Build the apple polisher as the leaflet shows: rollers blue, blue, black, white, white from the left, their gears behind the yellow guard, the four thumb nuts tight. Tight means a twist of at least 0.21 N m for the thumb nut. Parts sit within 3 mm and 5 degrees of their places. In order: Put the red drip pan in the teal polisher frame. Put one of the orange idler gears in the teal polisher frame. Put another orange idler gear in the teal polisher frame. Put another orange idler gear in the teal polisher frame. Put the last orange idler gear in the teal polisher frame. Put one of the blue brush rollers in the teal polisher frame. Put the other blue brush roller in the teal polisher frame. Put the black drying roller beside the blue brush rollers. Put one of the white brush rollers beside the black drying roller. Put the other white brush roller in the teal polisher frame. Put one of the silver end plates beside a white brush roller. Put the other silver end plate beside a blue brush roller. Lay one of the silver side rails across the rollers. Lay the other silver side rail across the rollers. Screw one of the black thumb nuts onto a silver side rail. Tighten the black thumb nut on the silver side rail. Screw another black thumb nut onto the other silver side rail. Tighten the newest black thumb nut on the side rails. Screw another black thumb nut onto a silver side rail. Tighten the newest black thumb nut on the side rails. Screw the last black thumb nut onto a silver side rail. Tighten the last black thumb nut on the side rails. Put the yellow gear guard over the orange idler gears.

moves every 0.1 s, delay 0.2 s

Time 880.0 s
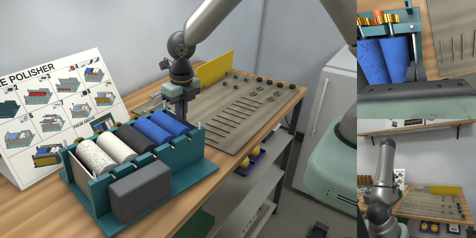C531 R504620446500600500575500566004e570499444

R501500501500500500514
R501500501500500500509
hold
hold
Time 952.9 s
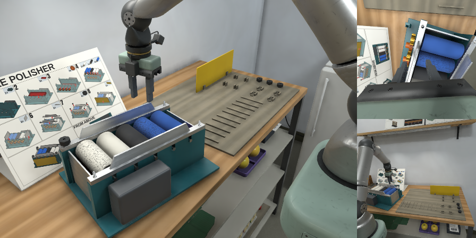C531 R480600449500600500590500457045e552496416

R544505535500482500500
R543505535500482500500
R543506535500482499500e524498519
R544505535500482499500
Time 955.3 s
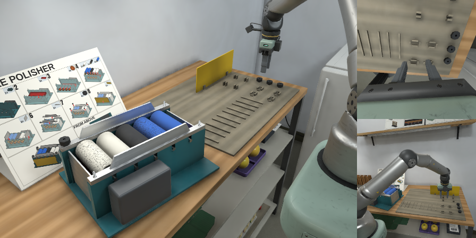C531 R594616543500600499543501590045e613522464

R539520531501492500500
R532525527500493500500
R520527517
R508525508501498499500
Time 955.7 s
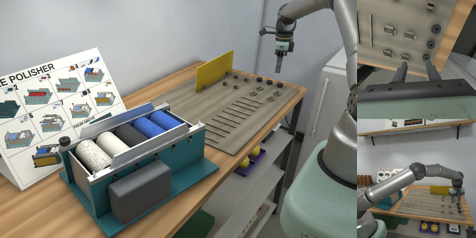C531 R612624557500600500529500596045e618541472

R501514502
hold
R500500500500500500500
hold
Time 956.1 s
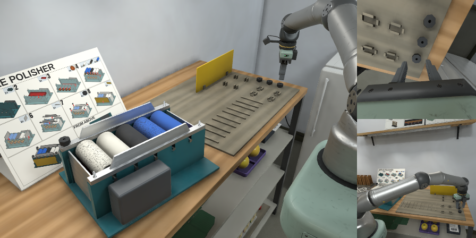C531 R615633560500600500526500597045e618547474

hold
R500511500
R501521500
R501524501
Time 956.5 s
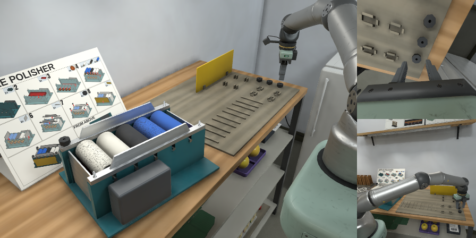C531 R615633560500600500526500597045e618548474

R500519500
R500512500
R500504500
hold
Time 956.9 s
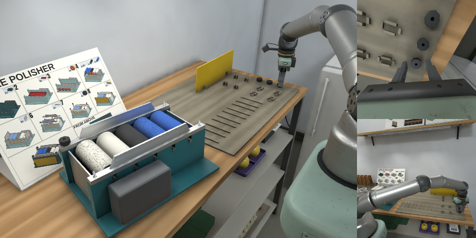C531 R615642560500600500526500597045e618553475

R500500500500500500460
R500500500500500500460
R500500500500500500460
R500500500500500500490
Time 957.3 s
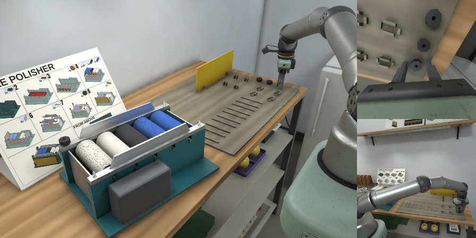C531 R616643560500600500526500597028e618553475

R500500500500500500490
R500500500500500500490
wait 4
R497488496500499500500
R492476491500498500500e506472492
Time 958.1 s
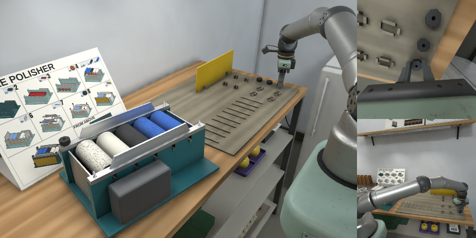C531 R616643560500600500526500597025e618553475

R483470481500497500500
R473474470500495501500
R466477463500493500500
R465481460499493500500
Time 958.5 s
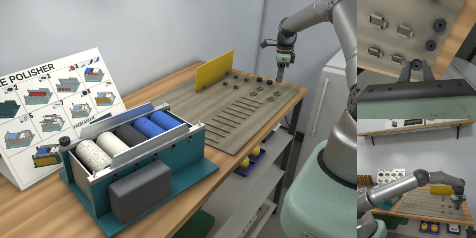C531 R608632552500600501521499598025e620536470

R464484460499492500500
R464486460499491500500
R464487459499490501500
R464489459499490501500
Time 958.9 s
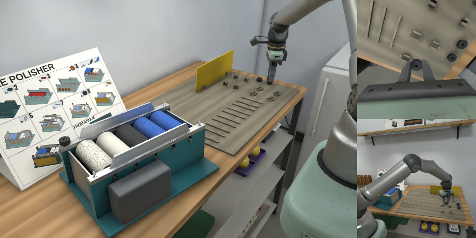C531 R593624534501600500509500600025e615517461

R464489460500490500500
R463490460500489500500
R463490459499488500500
R464491459499488500500e489482483
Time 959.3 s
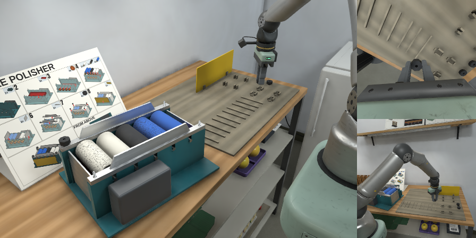C531 R577620516500600501493499600025e610505452

R463492459500487500500e489484484
R463492459500487500500
R463491459499487500500
R464491459499487500500
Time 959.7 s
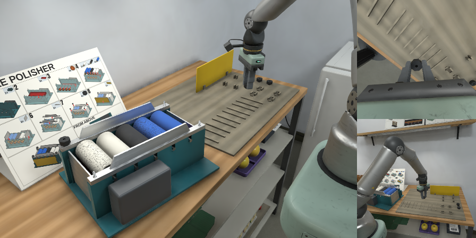C531 R561616498500600501474499597025e604498445

R464492459500486500500
R463492458500486500500
R463492459499486500500
R464492459499486500500
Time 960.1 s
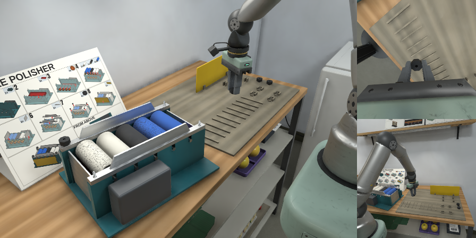C531 R545612480500600501454500589025e597492437

R463492459500486500500
R463492459500486501500e486496491
R464491459499486501500e487498493
R464492459499486500500e484499493
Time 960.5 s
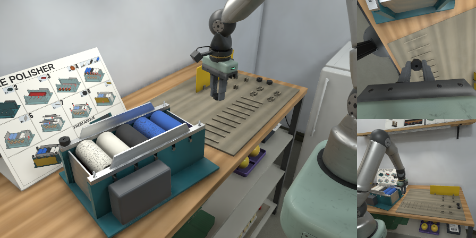C531 R529608461500600501436500577025e590490432

R463492459500486500500e481500493
R463492459500487500500e481501494
R464492459500487500500e480502495
R463492459500487500500
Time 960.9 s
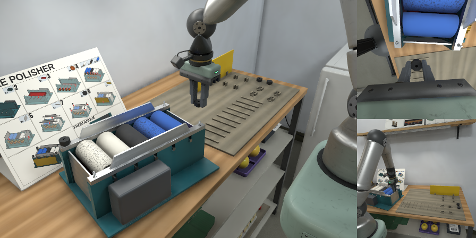C531 R513605443500600500422500562025e582489429

R463492459500488500500
R463492459499488500500
R463493459499488500500
R463493458500489501500
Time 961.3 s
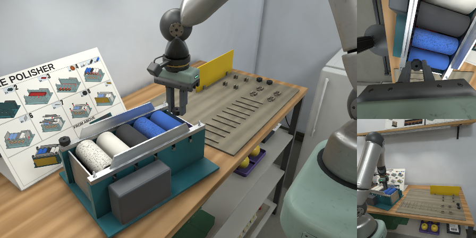C531 R497601425501600500411500546025e571492427

R464494458500489501500
R464494459500490500500
R463496459500491500500
R463497458500491501500e466518492
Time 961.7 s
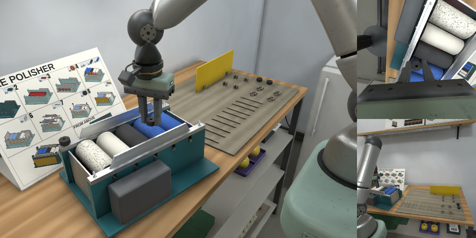C531 R481598406500600500405500531025e558496423

R463499458500492501500
R463502460500493500500
R465507460500493500500
R469513465500494501500
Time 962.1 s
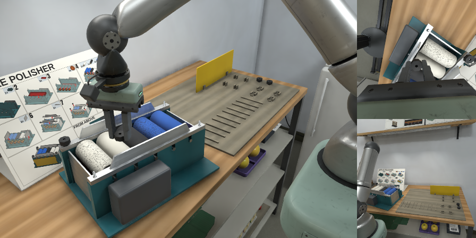C531 R465598388500600500402500519025e543505418

R480519477
R491521490500499500500
R498514498500499500500
hold
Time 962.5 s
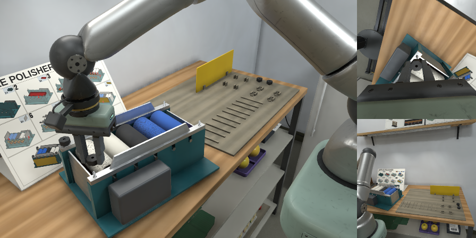C531 R455605377500600500401500513025e532513412

hold
hold
R499503500
R499506500
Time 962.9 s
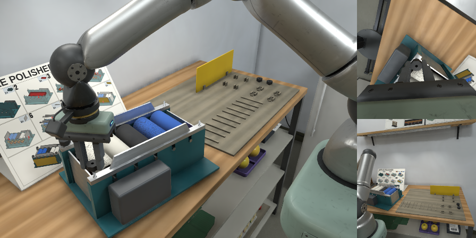C531 R455607377500600500401500512025e532514412

R499506500
R500506500
R500507500
R500509500
